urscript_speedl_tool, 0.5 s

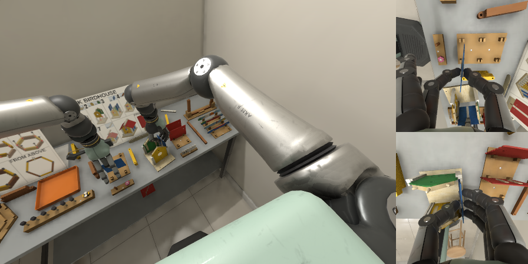R -195 574 473, 5 100 7, 72 -9 69, 6, tips 0 -13 145, 23 9 147, 0 11 147, -23 8 146. L -388 554 320, 0 100 0, -47 0 88, 1, tips 0 10 145, 23 -87 141, 0 -8 146, -23 -86 141. Base. Camera 682, 0 74 67, 100 0 0

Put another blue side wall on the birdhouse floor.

speedl(in_tool([0.000, 0.148, -0.059, 0.13, -0.03, 0.01]), a=5) # right
rq_move(171) # right
set_thumb([0.000, -0.036, 0.000]) # right
set_index([0.000, 0.039, 0.000]) # right
set_middle([0.000, 0.035, 0.000]) # right
set_ring([0.000, 0.039, 0.000]) # right
speedl(in_tool([-0.152, 0.023, -0.070, 0.03, 0.03, 1.31]), a=5) # left
rq_move(255) # left
set_thumb([0.000, 0.000, 0.000]) # left
set_index([0.000, 0.000, 0.000]) # left
set_middle([0.000, 0.000, 0.000]) # left
set_ring([0.000, 0.011, 0.005]) # left
set_base([0.000, 0.000, 0.000])
